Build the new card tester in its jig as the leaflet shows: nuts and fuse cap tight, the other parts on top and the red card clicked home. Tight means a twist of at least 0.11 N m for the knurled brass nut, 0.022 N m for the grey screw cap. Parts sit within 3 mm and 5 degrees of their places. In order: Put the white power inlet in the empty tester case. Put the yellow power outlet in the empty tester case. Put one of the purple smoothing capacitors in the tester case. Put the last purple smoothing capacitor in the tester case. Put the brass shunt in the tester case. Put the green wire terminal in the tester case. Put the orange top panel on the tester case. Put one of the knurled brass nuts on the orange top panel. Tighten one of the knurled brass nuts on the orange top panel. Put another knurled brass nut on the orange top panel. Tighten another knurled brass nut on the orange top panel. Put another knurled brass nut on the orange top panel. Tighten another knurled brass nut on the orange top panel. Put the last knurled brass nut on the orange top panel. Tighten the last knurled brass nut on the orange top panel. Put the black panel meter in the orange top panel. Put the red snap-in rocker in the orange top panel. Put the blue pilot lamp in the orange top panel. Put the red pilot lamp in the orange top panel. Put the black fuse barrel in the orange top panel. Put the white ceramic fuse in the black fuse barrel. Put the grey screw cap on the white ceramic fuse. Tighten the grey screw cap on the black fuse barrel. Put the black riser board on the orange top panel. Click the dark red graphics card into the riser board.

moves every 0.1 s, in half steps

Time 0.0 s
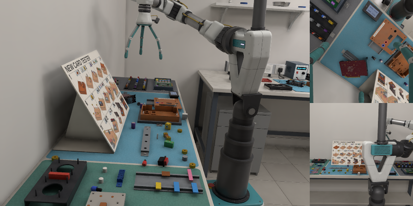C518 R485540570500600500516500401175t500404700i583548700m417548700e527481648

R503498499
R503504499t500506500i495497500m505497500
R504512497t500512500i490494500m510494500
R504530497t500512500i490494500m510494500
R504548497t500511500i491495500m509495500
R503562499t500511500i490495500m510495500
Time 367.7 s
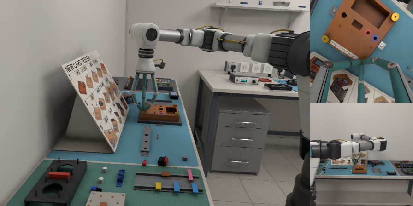C518 R492583494500600500518500402005t500492700i508505700m492504699e564514548

R501498498500362500500m501500500e498500499
R504498497500362500500
R504498497500360500500
R504498497500360500500
R503498499500360500500e500500500
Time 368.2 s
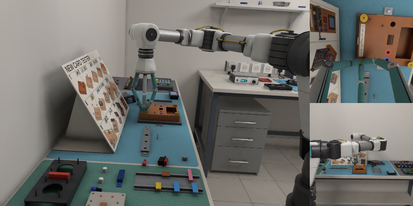C518 R493583494501600500593499464004t500492700i508505700m493504699e564515548

R501496498499362502500
R501496498499362502500
R503496499499362502500
R503498499502360501500
R504498497500360500500e500498500
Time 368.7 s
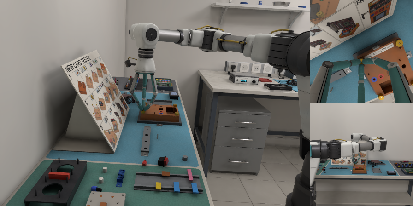C518 R492583494500600500579500561004t500492700i508505700m493504699e564515548

R504498497500360500500
R504498497500362500500
R503498499500362500500
R503498499500362500500
R501496498500360500500e500500500
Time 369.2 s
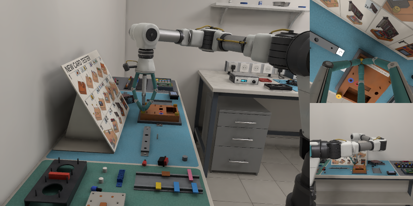C518 R493583494500600500489500599004t500492700i508505700m493504699e563515548

R501496498500360500500
R502496496500360500500
R504498497500362500500
R504498497500362500500e502500501
R503498499500362500500
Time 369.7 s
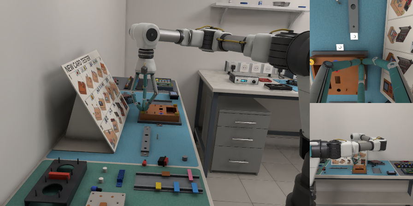C518 R492583494500600500409500542004t500492700i508505700m493504699e563515548

R503496499500364500500
R503498499500380500500
R503498499500404500500
R503506499500442500500
R501510498500476500500
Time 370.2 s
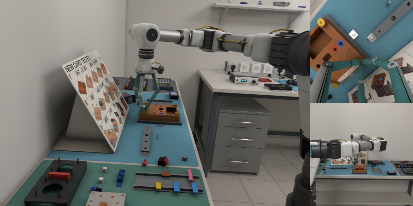C518 R492583494500600500404500470004t500492700i507505699m493504699e564515548

R503510499500516500500
R503510499501552498500e498498499
R503510499501590498500m500501501e498498499
R503510499501616498500i500500501m500501501e498500499
R503510499500632500500e500502500
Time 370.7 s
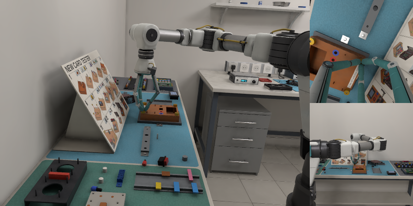C518 R492583494500600500402500520003t500492700i507503699m493504699e563514548

R504510500500640500500i500501501e502504501
R504508500500642500500e502502501
R504508500500642500500e502504501
R503508499500642500500e500502500
R503508499498642499500i500502502m499501502e502502501
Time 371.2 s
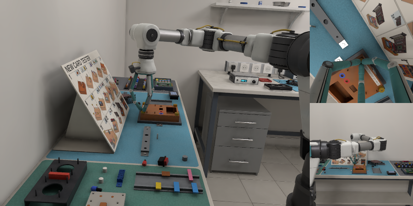C518 R492583494500600500457500590003t500492700i507503699m493504699e563514548

R503508499498642499500e502500501
R504510500500642500500
R504510500501642498500
R503510499501642498500m498501501
R503510499500642500500
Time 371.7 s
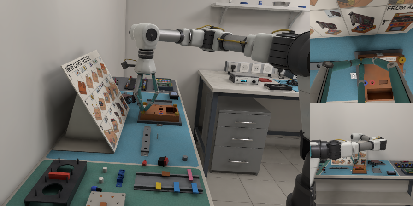C518 R492583494500600500563500577003t500492700i507503700m493504699e563514548

R503510499500642500500i500503501
R504510500500642500500
R504510500500642500500i501503501e502500501
R503510499501642498500m498501501e500498500
R504510497501640498500e500500500
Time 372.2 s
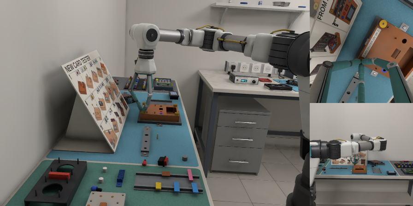C518 R492583494500600500600500496003t500492700i507503699m493504699e564514548

R503510499500640500500m498502502e502500501
R503508499500642500500i501504502
R503508499500642500500m497502502
R503510499500642500500
R503510499500642500500
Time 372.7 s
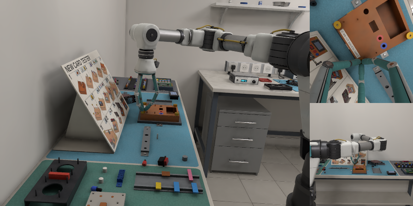C518 R492583494500600500548500413003t500492700i507503699m493504699e564514548

R503510499500642500500i501505502
R503510499501642498500
R503510499501638498500m497502502e500498500
R503510499501622498500
R503510499500598500500
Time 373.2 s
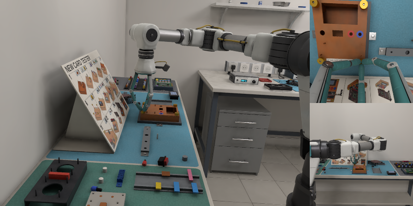C518 R492583494500600500453500412003t500492700i507504699m493504699e564514548

R503510499500562500500
Ri502505502
Rm497501501
hold
Ri503505501
R501508498
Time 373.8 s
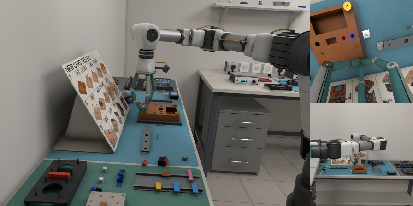C518 R493583494500600500431500427003t500492700i506504699m492505699e564514548

R501502498m497501502
R501496498500498500500i503505502
R503494499500476500500
R503496499500448500500i501500501
R503496499500414500500i499496499m497501501
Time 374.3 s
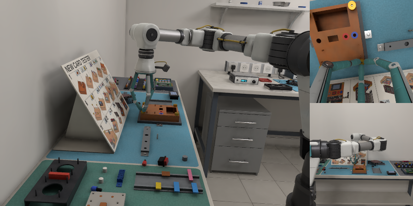C518 R493583494500600500437500423007t500492700i509509701m492505700e564514548

R501498498502386501500i498496499
R502498496502370501500i498497499m499501500
R504498497500362500500m502499499e498498499
R504496497500362500500m503499499
R503496499500360500500
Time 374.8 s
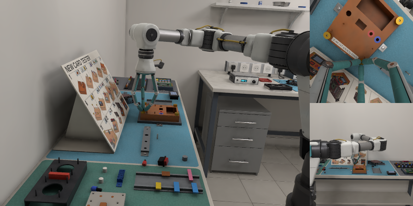C518 R493583494500600500528500404005t500492700i508505700m491504700e564514548

R503496499500362500500
R503498499500360500500
R501498498500362500500
R502498496500360500500e500498500
R504498497500360500500
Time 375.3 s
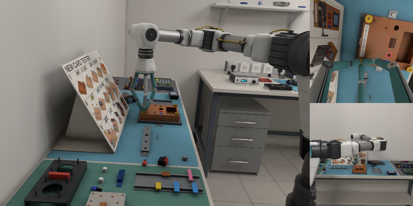C518 R492583494501600500596499474004t500492700i508505700m492504700e563515548

R504498497499360502500
R503498499499362502500
R503498499499362502500
R503496499500362500500e500498500
R504496497500360500500
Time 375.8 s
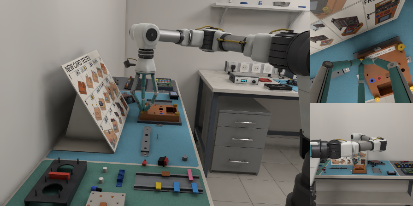C518 R492583494500600500579500561004t500492700i508505700m492504700e564515548

R501496498500360500500
R501498498500360500500
R501498498500362500500
R504498497500362500500
R504498497500362500500e504496505
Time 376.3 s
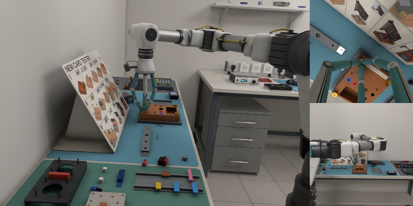C518 R492583494500600500478500598004t500492700i508505700m492504700e563515548

R503498499500360500500
R503496499500360500500
R501496498500360500500
R503496499500362500500
R503498499500364500500
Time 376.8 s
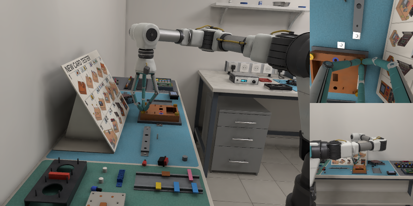C518 R492583494500600500405500532004t500492700i507504700m492504700e563514548

R503498499500382500500
R503500499500404500500
R502504496500442500500e502496501
R502510496500476500500
R502510496500516500500
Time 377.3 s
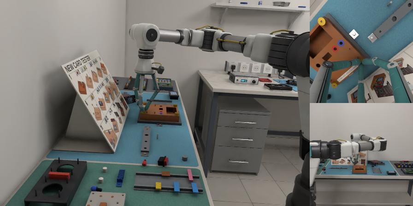C518 R492583494500600500404500470004t500492700i507504699m492504700e564514548

R504510497500550500500m501501500
R503508499500588500500
R503508499500616500500
R503508499500634500500i501502501
R503508499499640497500m501501501
